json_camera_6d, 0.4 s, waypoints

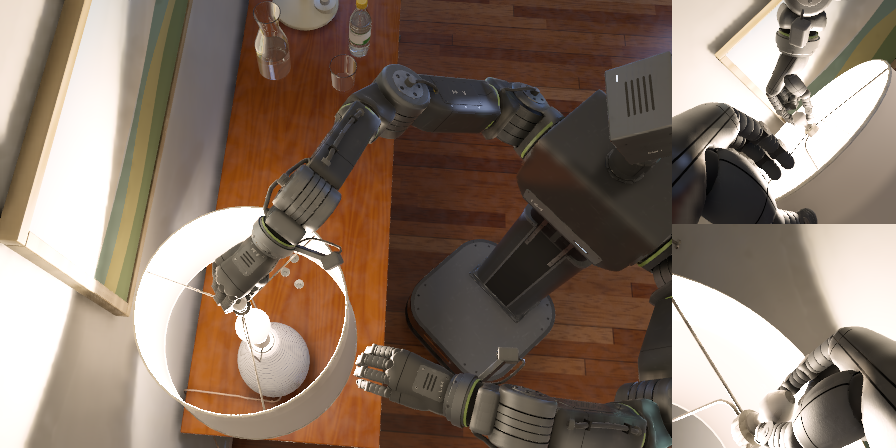R -142 113 883, -24 52 82, -72 46 -51, 10, tips 13 25 105, 13 56 106, 6 38 63, -8 35 57, -18 34 50. L 63 194 831, -48 14 86, 78 51 35, 33, tips 13 -17 104, 17 -62 105, 3 -62 105, -11 -64 103, -23 -65 92. Camera 1554, 1 -36 -93
{"right": {"position": [-0.142, 0.113, 0.883], "rotation": [0.645, 0.716, -0.266, -0.725, 0.464, -0.510], "gripper": 0.010, "thumb": [0.013, 0.025, 0.105], "index": [0.013, 0.056, 0.106], "middle": [0.006, 0.038, 0.063], "ring": [-0.008, 0.035, 0.057], "little": [-0.018, 0.034, 0.050]}, "left": {"position": [0.063, 0.194, 0.831], "rotation": [0.394, -0.847, 0.357, 0.783, 0.512, 0.353], "gripper": 0.033, "thumb": [0.013, -0.017, 0.104], "index": [0.017, -0.062, 0.105], "middle": [0.003, -0.062, 0.105], "ring": [-0.011, -0.064, 0.103], "little": [-0.023, -0.065, 0.092]}}

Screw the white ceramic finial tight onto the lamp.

{"right": {"position": [-0.141, 0.113, 0.882], "rotation": [0.647, 0.713, -0.269, -0.725, 0.467, -0.507], "gripper": 0.014, "thumb": [0.003, 0.023, 0.105], "index": [0.021, 0.058, 0.106], "middle": [0.006, 0.037, 0.062], "ring": [-0.008, 0.035, 0.056], "little": [-0.018, 0.034, 0.050]}, "left": {"position": [0.064, 0.195, 0.831], "rotation": [0.395, -0.846, 0.357, 0.784, 0.513, 0.348], "gripper": 0.033, "thumb": [0.013, -0.017, 0.104], "index": [0.017, -0.062, 0.105], "middle": [0.003, -0.062, 0.105], "ring": [-0.011, -0.064, 0.103], "little": [-0.023, -0.065, 0.092]}}
